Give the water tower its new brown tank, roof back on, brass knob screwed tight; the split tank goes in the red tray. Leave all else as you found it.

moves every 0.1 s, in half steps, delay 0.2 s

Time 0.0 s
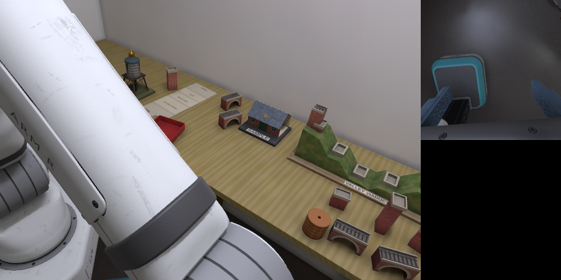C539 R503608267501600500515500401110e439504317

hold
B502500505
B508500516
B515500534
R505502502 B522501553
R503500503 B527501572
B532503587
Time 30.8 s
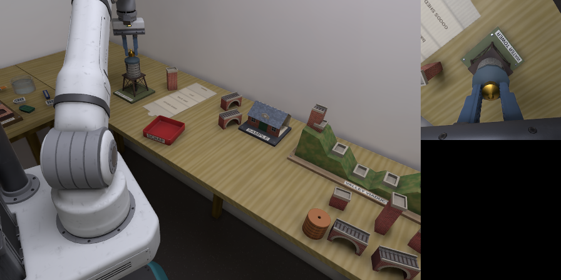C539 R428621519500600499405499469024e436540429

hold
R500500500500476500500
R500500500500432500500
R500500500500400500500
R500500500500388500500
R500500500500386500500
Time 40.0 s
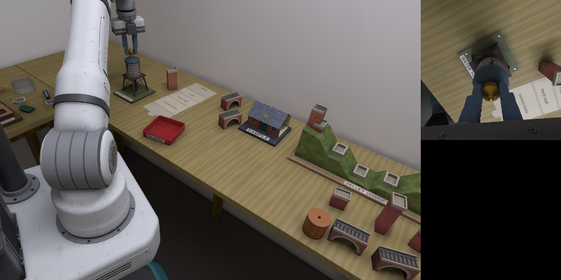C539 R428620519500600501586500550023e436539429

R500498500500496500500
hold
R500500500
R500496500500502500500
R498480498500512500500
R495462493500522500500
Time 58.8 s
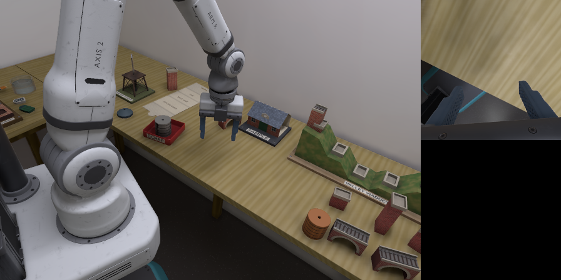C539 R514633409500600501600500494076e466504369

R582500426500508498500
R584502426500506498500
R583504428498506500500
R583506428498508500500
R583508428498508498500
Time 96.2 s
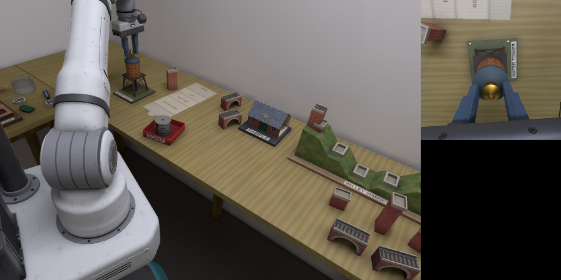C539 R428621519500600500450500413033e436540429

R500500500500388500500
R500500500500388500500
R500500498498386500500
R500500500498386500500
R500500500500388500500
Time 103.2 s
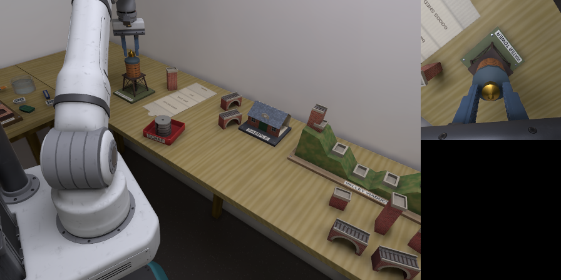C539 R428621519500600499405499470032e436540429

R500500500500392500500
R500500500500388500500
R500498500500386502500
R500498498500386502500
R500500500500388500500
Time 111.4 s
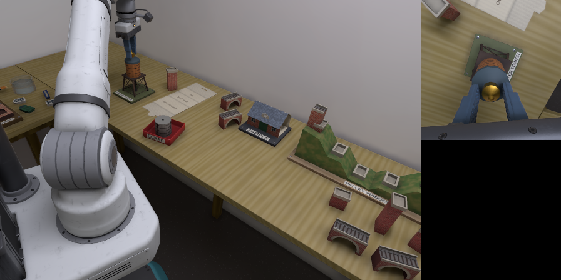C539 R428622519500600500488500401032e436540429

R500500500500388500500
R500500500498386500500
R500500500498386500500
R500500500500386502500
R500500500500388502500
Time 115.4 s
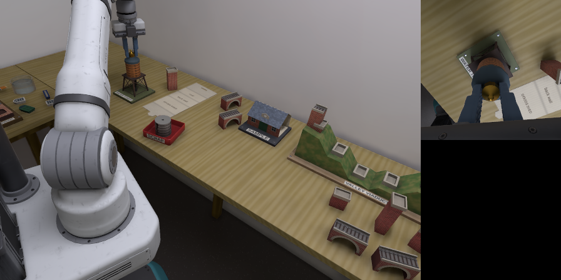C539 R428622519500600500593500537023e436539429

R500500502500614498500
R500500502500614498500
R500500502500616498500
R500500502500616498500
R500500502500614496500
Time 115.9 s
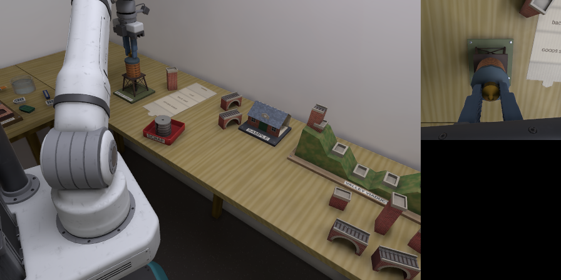C539 R428622519500600500579500438023e436540429

R500500502500614498500
R500500500500614498500
R500500500500606500500
R500500500500590500500
R500500500498554500500
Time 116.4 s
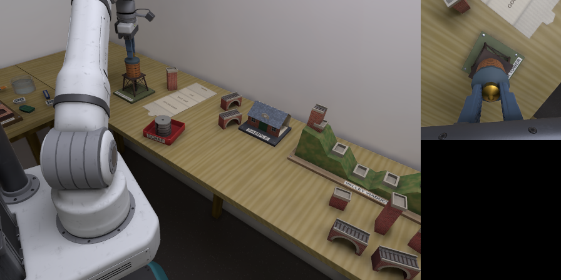C539 R428622519500600500487500401024e436540429

R500500500498522500500
hold
hold
R500500500500502500517
hold
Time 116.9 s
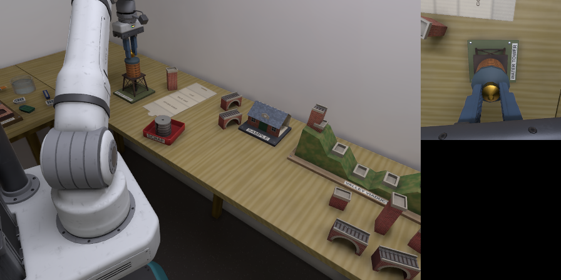C539 R428622519500600499447500415023e436540429

hold
R500500500500500500500
hold
hold
R500496500500498500500
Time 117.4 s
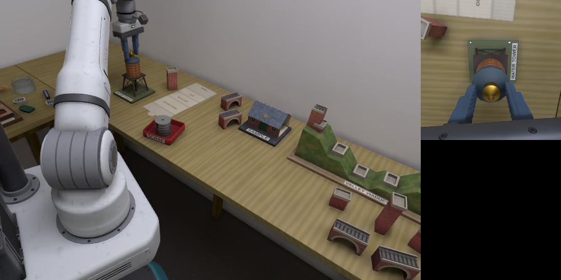C539 R428622519500600499447500415040e436540429

R500476500500484500500
R500454498500470500540
R501432492500462500500
R502424480500460500500
R504432456500460500500
R506452436500460500500
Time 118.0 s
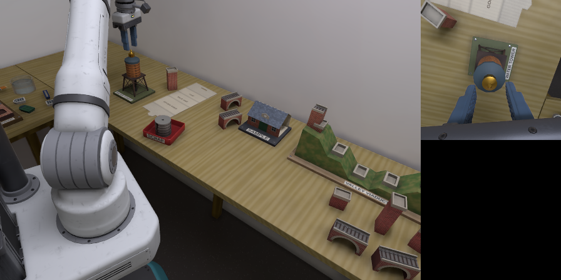C539 R428611518500600500467500406045e436537427

R504474438500460500500
R505490452498464500500
R503498474498478500500
hold
hold
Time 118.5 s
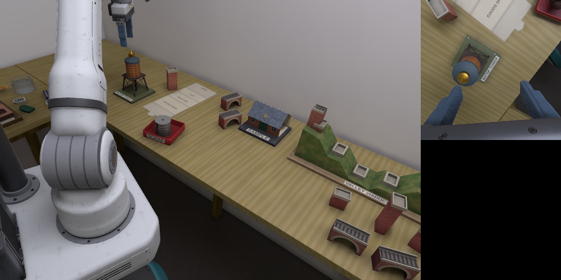C539 R429603504501600500501500400080e437524415

hold
hold
R500500500
hold
hold
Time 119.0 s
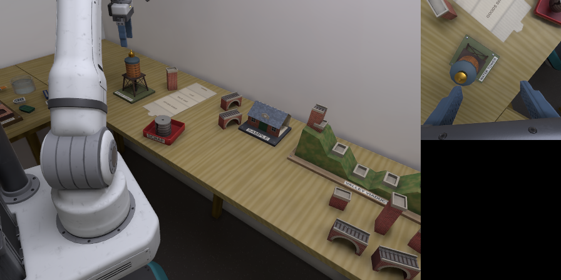C539 R429602504501600500503500400080e437523414

hold
hold
hold
hold
hold
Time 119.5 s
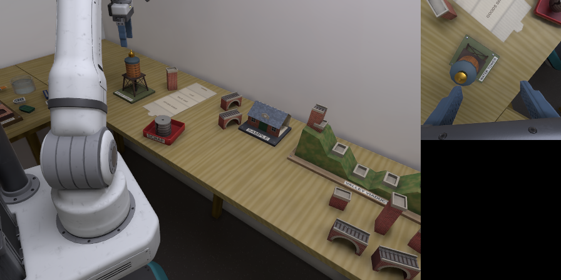C539 R429603504501600500502500400080e437523414

done
